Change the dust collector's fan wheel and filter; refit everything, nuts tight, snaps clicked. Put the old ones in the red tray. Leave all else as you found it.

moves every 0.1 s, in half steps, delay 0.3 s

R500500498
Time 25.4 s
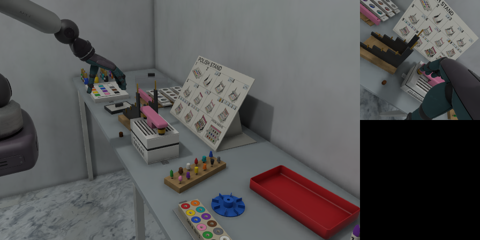C523 R434588531500600500588500548096t515488623i521606624m504606625r487607622l472604602e347491476

hold
Re505490507
R500500498e510480512
Re515468517
Re519462520
Re523460521
Re521462518
R501498496e517468516
Re512478510
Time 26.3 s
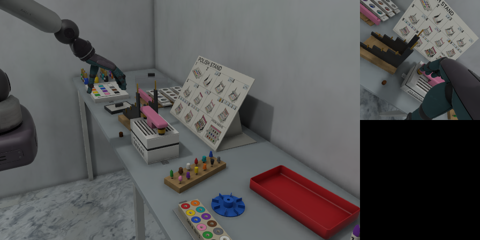C523 R434588531500600500588500548096t515488623i521606624m504606625r487607622l472604602e349486478

hold
R498498498
hold
hold
hold
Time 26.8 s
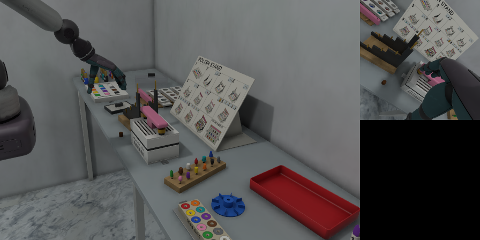C523 R434588531500600500588500548096t515488623i521606624m504606625r487607622l472604602e352480481

B501500500
B509499500
B523497500
B540494501
B552493501
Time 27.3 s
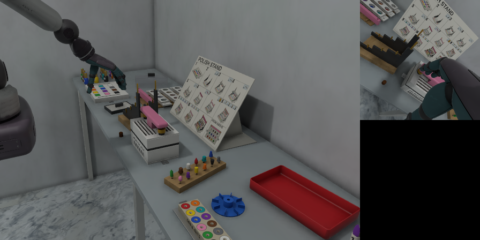C523 R434588531500600500588500548096t515488623i521606624m504606625r487607622l472604602e352480481

B556492501
B553493501
B543494501
B528497500
B511499500
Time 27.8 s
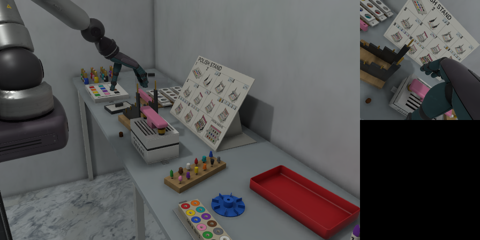C523 R456588539500600500588500548096t515488623i521606624m504606625r487607622l472604602e371480488

hold
hold
hold
hold
hold
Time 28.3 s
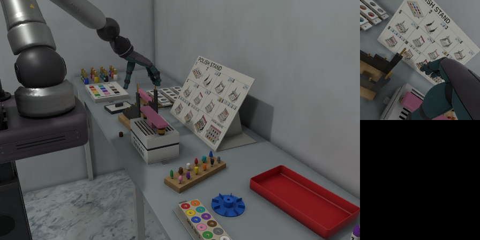C523 R464588543500600500587500548096t515488623i521606624m504606625r487607622l472604602e382480492

hold
hold
hold
hold
Ri501500500r500489501l500498501
Ri502500500m501500500r500458494l502476507
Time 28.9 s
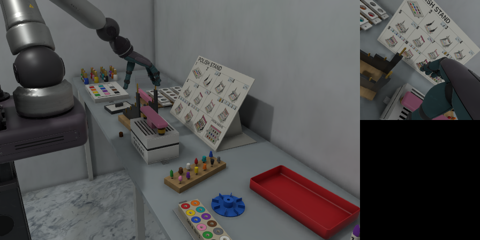C523 R464588543500600500588500548096t515488623i521606624m504606625r487607622l472604602e383480493

Rm502500500r502436467l506446496
Ri502500500m502500500r503447447l507438468
Rr502475453l504461454
Rr501496475l501488464
Rl501500485
Rr500501497l501500497
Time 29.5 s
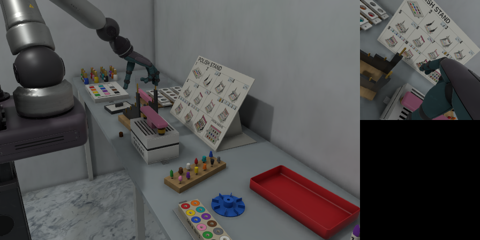C523 R464588543500600500588500548096t515488623i523605624m506606625r490540582l478542588e383480493

R501486496r500500498l501499497
R501464496t500501500i500499500m500499500r500501499l500500497
R504452489t500512501i500485501m500488500l500500497
R510454480500502500500
R516472470t500514501i500487500m500488500
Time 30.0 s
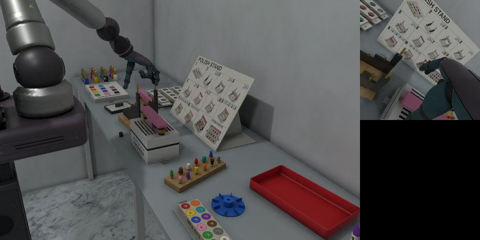C523 R465587543500600500588500548096t515488623i524605624m506606625r490540566l479539562e382480492

R519492467t500511500i500489500m500488500
R519508467500502500500t500512500i500495500m500488500
R519516465t500506500i500495500m500490500
R519520467500504500500t500505500i500497500
R519520467t500505500i500496500r500500499
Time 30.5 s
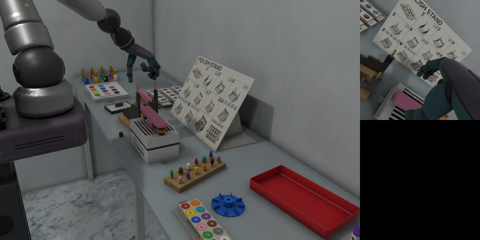C523 R467581539500600500588500548067t515505624i524586625m506589625r490541566l478539560e381478488

R519520467t501521497i499489499m500491498r500500497l500501498
R519520467500502500500t500508500i500496500m500495499r500500499l500500499
R519520467500502500500t500496500i500502500m500501500r500500501l501500500
R519520467
R519520467500502500500
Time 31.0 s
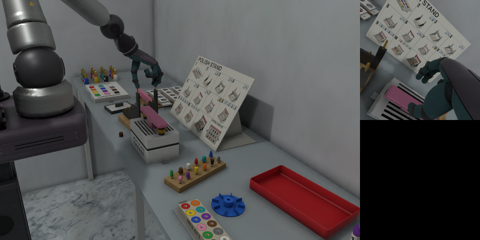C523 R471585532500600500589500546041t515521624i523577625m506578625r490541565l478539559e388475487

R519520467500504500500i500501500
R517522467
R516522468
R516526470
R513530474502502500500
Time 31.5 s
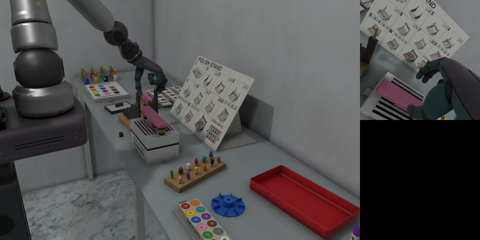C523 R475589526500600499590500544054t515512624i524581625m506581625r490540566l479539559e398472485

R510534480
R507534487
R503528493
hold
hold
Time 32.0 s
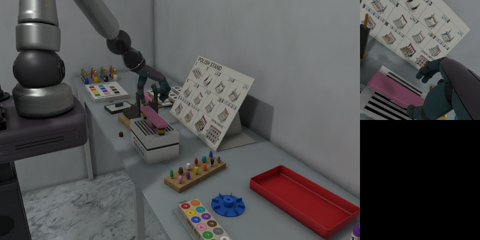C523 R477595521500600500590500543054t515512624i524581625m506581625r490540566l479539559e411469484

hold
hold
hold
hold
R499498496
hold
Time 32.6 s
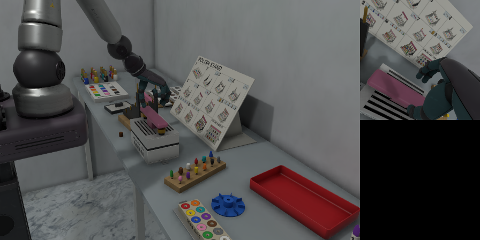C523 R478598521500600500590500543054t515512624i524581625m506581625r490540566l479539559e417470484

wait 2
R498516498
R498536500500500498500
R498552500
R500556500
R500550498500500500500
R498540498
R498524498
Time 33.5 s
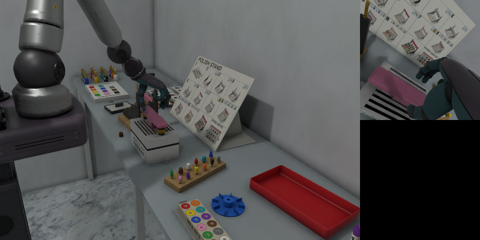C523 R477602521500600500590500543054t515512624i524581625m506581625r490540566l479539559e421471487

R498512498
hold
hold
hold
Rt500506500i500495500m500495500
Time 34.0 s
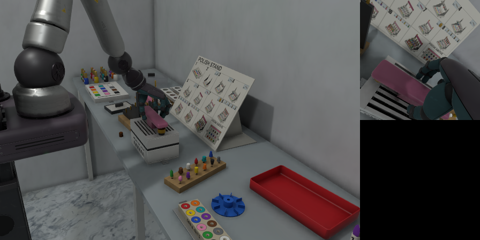C523 R477610521500600500590500543054t515512624i524581625m506581625r490540566l479539559e428475493

hold
Ri500495500
Rt500504500i500495500m500495500
Rt500504500i500495500
Ri500495500m500496500
Rt500504500i500495500m500495500
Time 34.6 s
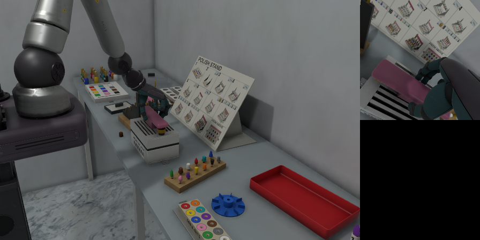C523 R477610521500600500590500543044t515517624i524577625m506576625r490540566l479539559e428476493

Rt500501500i500499500m501500500
Rt501516497i499492499m500493498r500500498l500500499
Rt503532490i498485496m500486495r500500497l500500497
Rt504542483i498479493m499480492
Ri498479493r500500497
Rt504542483i498477493m499478492r500500497l501501498
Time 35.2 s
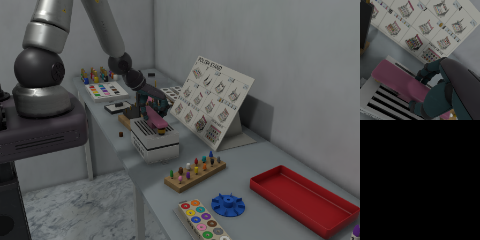C523 R477610521500600500590500543036t515521624i524572626m506572625r490540565l479539559e428476493

Rl501501498
Rr500500497l501501498
Rt505542482l500500498
Rm499479491r500501497l500500498
R498494498
R498486498r500501498l500501498
R498470498
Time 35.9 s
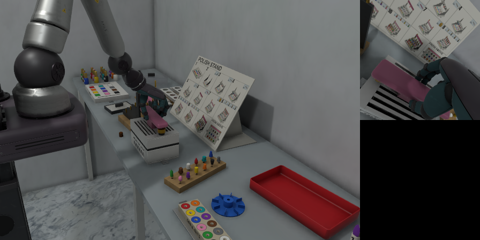C523 R478610521500600500590500543033t515522624i524571625m507571625r490540560l479540554e428476493

R498452498r499501498
R500440498
R504430499
R523442508
R547472521
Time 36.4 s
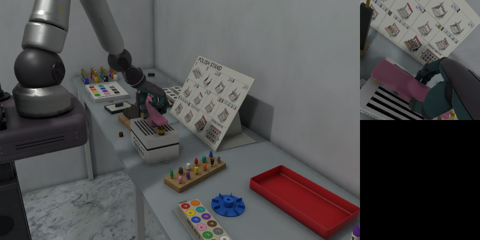C523 R477607521500600500590500543033t516522624i525571625m507571625r490541557l479541552e425473491

R573510534
R592542542
R597562545
R597574545
R590582542
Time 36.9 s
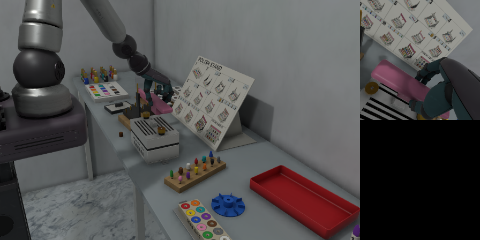C523 R483598524500600500590500543033t516522624i525571625m507571625r490542556l478541551e420471487

R581588536
R564594529
R541600518
R521594508
R508578502
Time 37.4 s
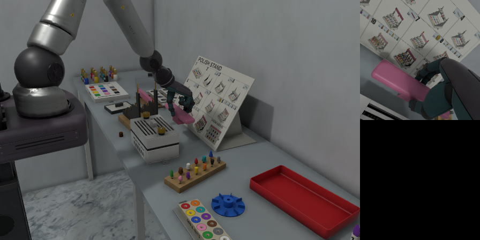C523 R503613533500600499590500543033t516522624i525571625m507571625r490542556l478541551e442484499

R500560498
R498544498
R498530498
R498516498
hold
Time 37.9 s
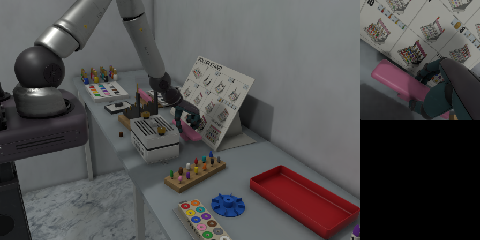C523 R508631536500600500590500543033t516522624i525571625m507571625r490542556l478541551e456498505

hold
hold
Rt503523494i498488497m499489496
Rt499500500i500499500m500499500
Rt500498500i500502500m500502500
Rt500496500i500504500m500504500
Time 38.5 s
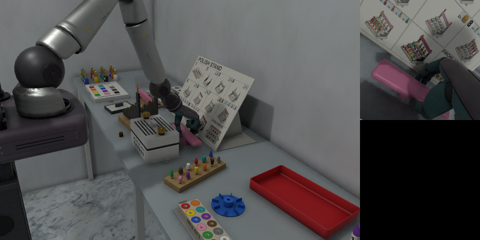C523 R508635536500600500590500543033t516522624i525571625m507571625r490542556l478541551e458501506

Rt500491499i500511500m500510500r500499502l500499502
Rt500489500i499511500m499511500l500499504
Rt499494500i499506500m499506500r500499506l500499503
Rr500499504l501499505
Rt500502500
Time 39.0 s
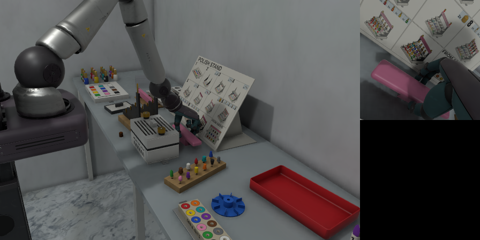C523 R508635536500600500590500543043t516517624i525576626m507576625r490542557l478541552e458501506

Rr500500502l501499504
Rr500500502l500500502
Rr500500502l500500502
Rr500500502
Rr500500502
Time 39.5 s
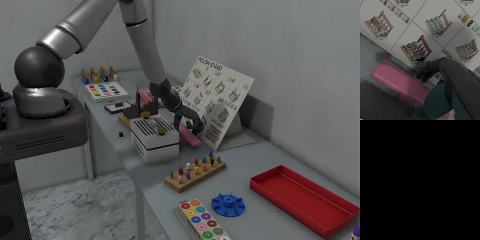C523 R508635536500600500590500543055t515512624i524582626m506582625r490540563l479539559e458501506

R500496498
R500476498
R498452498500502500500t500506500i500494500m500494500
R490422498500506500500t500504500i500498500m500498500
R478404498500510500500t501518497i499491499m500491498r500500498l501500498
R464404499500516500500t500504500i500494500m500495500r500500501l501500500
R449414500500522500500t500503500r500500501
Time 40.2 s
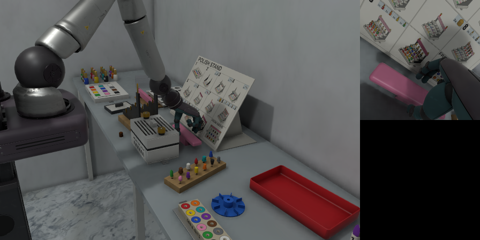C523 R508631536500600500591500543050t515514624i524579626m506579625r490540566l478539560e457499505

R441428501500528500500t499500501i500499500r500500501l500500501
R436444502500532500500t501519496i499491498m500491498r500501498l500500498
R432454503500534500500t500501500i500498500m500498500r500501500l500500499
R426462504500536500500t501512497i500492499m500492498r500500499l500500498
R417462507500540500500t499490502i501504501m500503501r500500501l500500501
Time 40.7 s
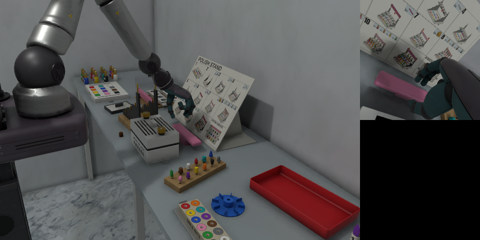C523 R500614536500600500595500530035t515523624i523572625m506573625r490540566l479539560e433488508

R409462507500544498500
R405460506500546498500r500500501
R407472505500544498500
R416494504500542498500
R435524502500534500500
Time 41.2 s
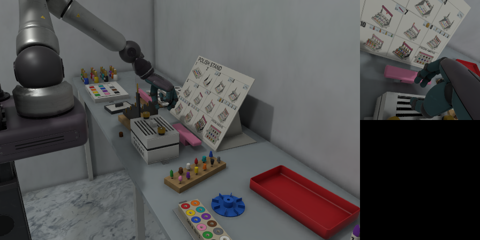C523 R484607537499600500600501503030t515525624i524570625m506570625r490541566l478539559e389503519

R461548501
R484558499
R496554497
R501538496
R500520498
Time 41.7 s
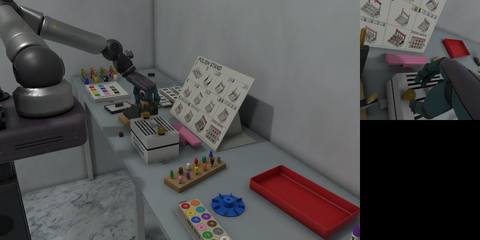C523 R469609538500600500598500479033t515523624i524571625m506571625r490541566l478539559e364523516

hold
R500502498
hold
hold
Rt500506500i500495500m500495500
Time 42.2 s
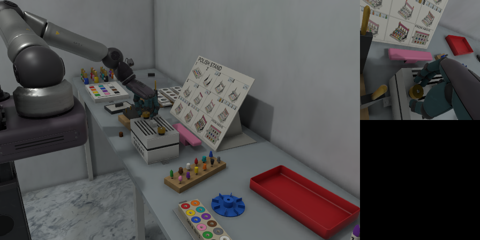C523 R469615538500600500598500478033t515523624i524571625m506571625r490541566l478539559e365526518

hold
Ri500495500m500495500
Rt501500500i500495500m500495500
Rt500499500i500495500m500495500
Ri500495500m500495500
Ri500499500m500498500
Rt501510497i499496498m500497498r500500499l500500499
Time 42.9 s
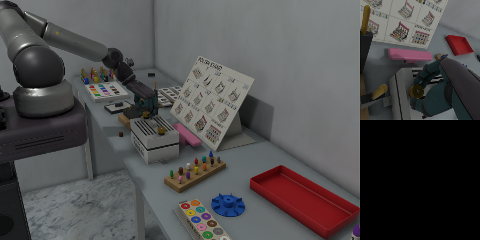C523 R469615538500600500598500478024t515527625i524566626m506565625r490541566l478539559e365526518

Rt502520494i498492497m500493496r500500497l501500497
Rt503526492i498488496m499489495
Rr500500497
Rt503523493i498487496r500500497l501501498
Rl501501498
Rr500500497l500500498
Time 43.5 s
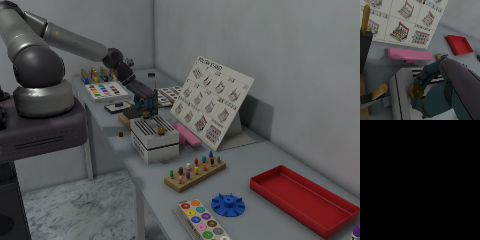C523 R469615538500600500598500478019t514529624i524563625m506562625r490540563l479539557e365526518

Rr500500497l500500498
hold
R500498498500496500500t504527490i498486495m500488495r500501497l500501498
R498498498500476500500t504531488i498484494m500486494l500501498
R498500498500450500500t504532487i498483493m500486493
R498500498500432500500t504533487i497482493m500485493r499501499l500501499
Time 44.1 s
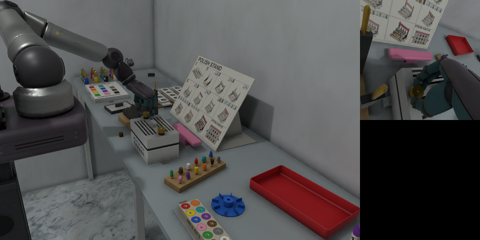C523 R469615538500600500598500478018t514528624i523562625m505561625r490540559l479540553e365526518

R499502496500426500500
R499502494498430500500
R499500496498432500500r500502499
R498498498500434500500
R498498500502432500500
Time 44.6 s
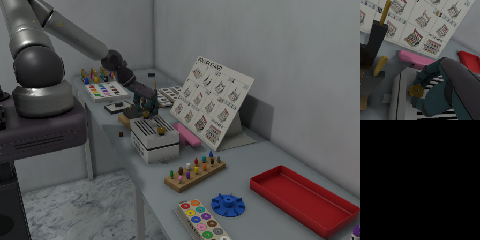C523 R469615538500600500600500510018t515529624i524562625m507561625r490542557l478541551e377507516

R498498500502426500500
R496498499502420500500
R496498499502414500500
R496498497502412502500
R494500497502410502500e644502407
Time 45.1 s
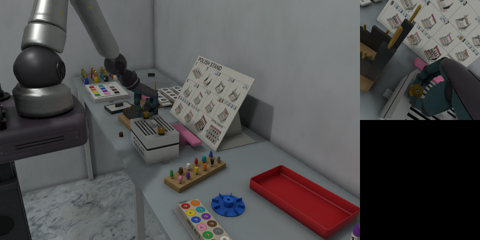C523 R470615538500600499584500554018t517529624i523563625m507560625r490543556l478541551e420482503

R494500497502410502500
R495500495502420502500
R497500495500432502500
R495500493500444502500
R495502493500450502500
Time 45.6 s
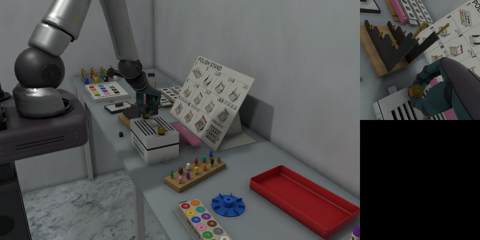C523 R470615538501600500538500593018t515529624i523563625m507561625r490543556l478541551e450480486

R493504493500454502500
R495502493500456500500e647640331
R499502494500448500500e642688322
R501500496500438500500m498483492
R499498494500428502500
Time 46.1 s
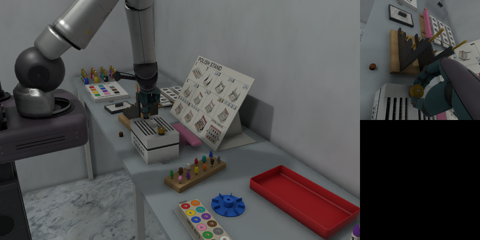C523 R469615538500600500496500600018t513529624i523563625m507562625r490543556l478541551e474488464

R499498496500416502500
R499500496499396504500
R499500496499378504500e531646530
R497500495499364504500
R497500495498360502500e513578604
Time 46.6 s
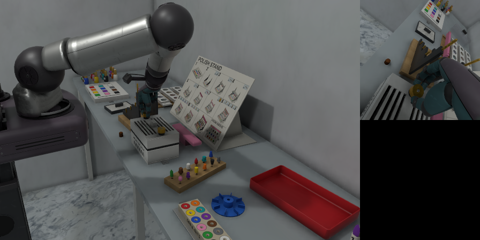C523 R469615538502600500455501589017t515530624i523563625m505561625r490543556l478541551e496525436

R497500495498358502500
R497500495498358502500t502531487i498479492
R499500494496358501500e488510638
R499500494496358501500t501521493i498486496m500489496
R499500494496358499500t501505499i498497499m500497499e469466629
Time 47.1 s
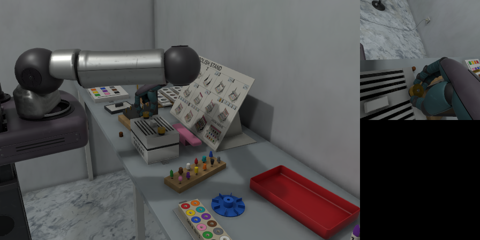C523 R469615538501600501402501520017t515530624i523564626m505561625r490543556l478541551e501546449

R499500496496370499500t502499500i498503500m500501500e464438613
R501500496496410499500t502497500i499504500m500503500e468436583
R501498496496452499500t501495500i499506500m500506500r500499501l500500501
Rt500495500i500506500m501507500r500498503
R499498496t500497500i500502500m501506499r500496505l501498505
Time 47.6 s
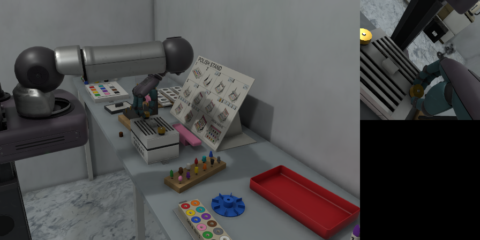C523 R469615538500600502429501430020t514528624i524565626m505563626r490543556l478541551e497543475

Ri501500500m501502500r500498506l500499503
Rt500501500l501497504
Rr500499503l501498503
Ri500499500m500499500r500500502
R496500497r500500502
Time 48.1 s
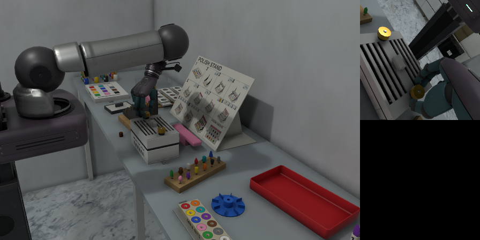C523 R470615538500600500445500417032t515524624i523570626m506571625r490540561l478540555e494538480

Rl500501501
Rr500500502
Rl500501501
Rl500500501
Rl500500501
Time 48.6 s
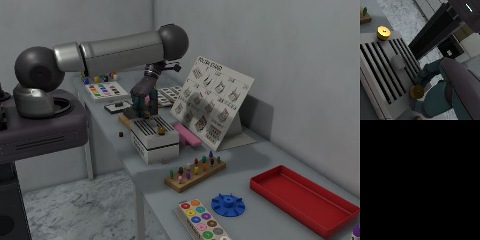C523 R469615538500600500445500417030t515525624i524569626m506569625r490540565l479538558e494538480

hold
R498498498500532500500
R498498498500578500500e520512449
R500498498500620500500
R501498496502640500500
R501498496502646500500e525492370
R498496498502648500500
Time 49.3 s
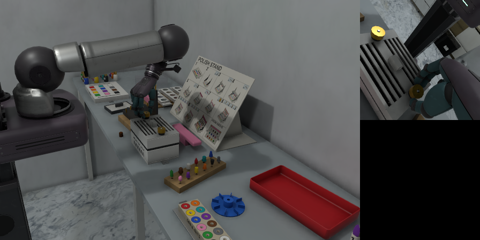C523 R469615538500600500433500425030t515524624i524569626m506569625r490540566l479539559e495538478

R498496498502650500500
R498496498502650502500e494446375
R499496496502650502500
R498498498502648500500
R496498497502638500500
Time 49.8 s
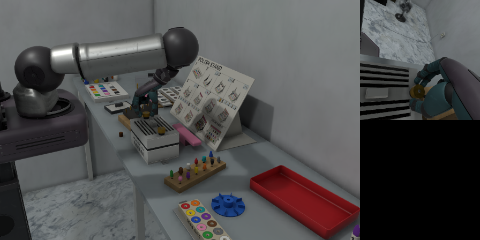C523 R469615538501600499401501516030t515524624i524569626m506569625r490540566l479539559e499536454

R494498497502626500500
R494498497504614501500
R496496499504608501500e348316668
R500494500504604499500e336356676
R506490501503604496500e336398666
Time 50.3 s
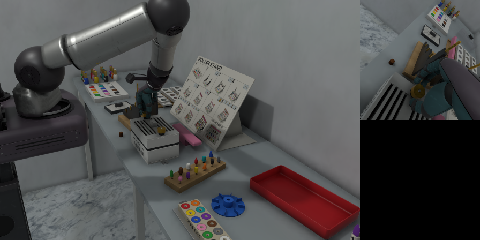C523 R469615538500600498460502592030t515524624i524569626m506569625r490540566l479539559e491510445

R508492500501604494500e341434649
R509492498499606496500
R505494497499602496500
R501496496498596498500
R498498498498586498500
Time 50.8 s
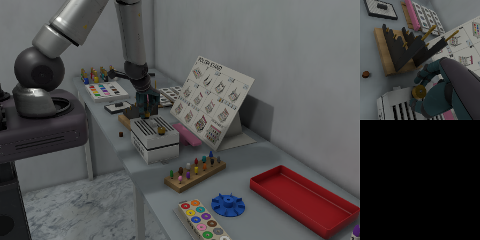C523 R468615538498600500533501594030t515524624i524569626m506569625r490540566l479539559e461482477

R496500497498580498500
R496500499500578498500e395514559
R494500499500576500500e433514542
R494502499500576500500e485514524
R494504497498574502500e522514512
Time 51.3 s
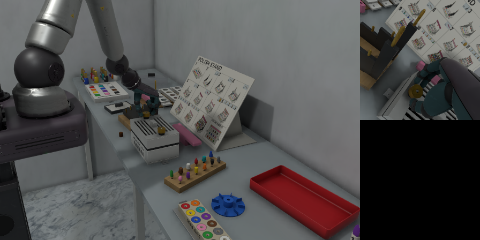C523 R470614538500600500584500554030t515524624i524569626m506569625r490540566l479539559e433479497

R496504497500588502500
R497502495500610502500
R496500497500630502500
R494500497500642502500
R494502497499646504500
